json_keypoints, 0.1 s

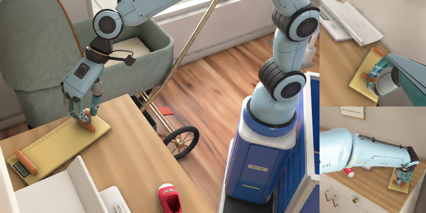R 792 406 54, 0 1 -100, 46 89 1, 10, tips 18 42 148, 25 70 149, 5 71 150, -15 65 145, -33 67 130. Camera 421 997 761, 19 -68 -71, -96 -27 0
{"arm": {"points": [791.8, 404.4, 173.6, 785.5, 392.3, 53.4, 799.3, 418.8, 53.7], "thumb": [18.2, 42.4, 147.6], "index": [25.2, 69.6, 149.4], "middle": [4.6, 70.6, 149.5], "ring": [-14.8, 64.7, 144.9], "little": [-32.5, 66.7, 129.9]}}

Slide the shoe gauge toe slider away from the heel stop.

{"arm": {"points": [792.4, 405.1, 193.9, 785.4, 391.3, 73.9, 799.8, 419.1, 73.9], "thumb": [18.2, 42.1, 147.0], "index": [24.9, 70.1, 149.2], "middle": [4.2, 70.7, 149.3], "ring": [-14.8, 66.2, 144.9], "little": [-32.5, 68.2, 129.9]}}
